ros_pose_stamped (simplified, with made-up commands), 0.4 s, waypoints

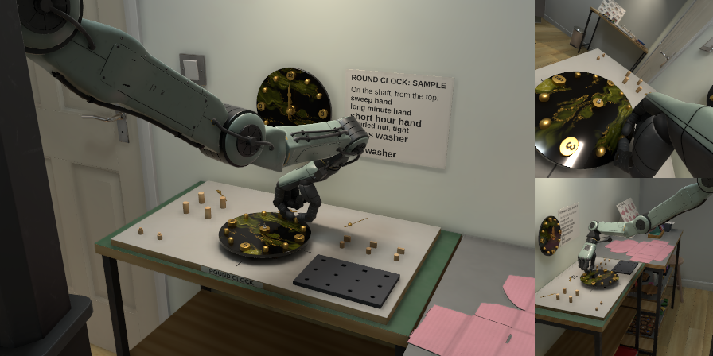R 659 -235 896, 0 1 -100, 38 92 0, 0, tips 22 41 128, 25 67 131, 8 52 86, -14 48 76. Base. Camera -572 -467 1517, 90 22 -38, 23 -97 -2
pose: {position: {x: 0.6585, y: -0.2350, z: 0.8955}, orientation: {x: -0.194, y: -0.981, z: -0.002, w: 0.001}}
gripper: {position: 0.0000}
thumb: {thumb_x: 0.0222, thumb_y: 0.0413, thumb_z: 0.1284}
index: {index_x: 0.0246, index_y: 0.0671, index_z: 0.1308}
middle: {middle_x: 0.0081, middle_y: 0.0525, middle_z: 0.0856}
ring: {ring_x: -0.0136, ring_y: 0.0482, ring_z: 0.0760}
base: {forward: 0.0000, left: 0.0000, turn_left: 0.000}

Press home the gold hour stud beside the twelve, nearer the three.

pose: {position: {x: 0.6578, y: -0.2359, z: 0.8926}, orientation: {x: -0.194, y: -0.981, z: -0.002, w: 0.001}}
gripper: {position: 0.0002}
thumb: {thumb_x: 0.0223, thumb_y: 0.0485, thumb_z: 0.1256}
index: {index_x: 0.0257, index_y: 0.0601, index_z: 0.1271}
middle: {middle_x: 0.0082, middle_y: 0.0525, middle_z: 0.0804}
ring: {ring_x: -0.0136, ring_y: 0.0492, ring_z: 0.0730}
base: {forward: 0.0000, left: 0.0000, turn_left: 0.001}
